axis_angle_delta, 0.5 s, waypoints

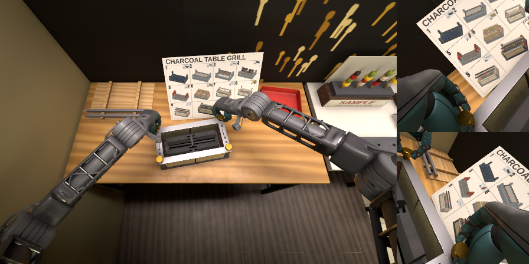R 598 -92 130, 2 1 -100, 70 71 2, 20, tips 14 29 124, 24 64 125, 5 63 125, -10 40 59. L 544 181 131, 3 0 -100, -99 11 -3, 20, tips 15 -28 124, 23 -64 126, 6 -64 125, -10 -41 59. Base. Head 1 66. Camera 219 1 824, 40 0 -91, 1 -100 0

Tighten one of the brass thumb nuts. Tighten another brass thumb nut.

right position: 0.0 0.1 0.0; rotation: 0.01 -0.01 -1.00 43.8; gripper: 0.5; thumb: 0.3 1.6 -0.5; index: -0.1 -0.9 -0.3; middle: 0.0 -0.9 -0.4; ring: 0.0 0.1 -0.3
left position: 0.0 -0.1 0.0; rotation: -0.01 0.00 -1.00 41.9; gripper: 0.6; thumb: 0.0 -1.3 -0.3; index: -0.1 0.8 -0.2; middle: 0.0 0.5 -0.2; ring: 0.0 -0.2 -0.3
base: 0.0 0.0 0.0
head: 0.1 0.0
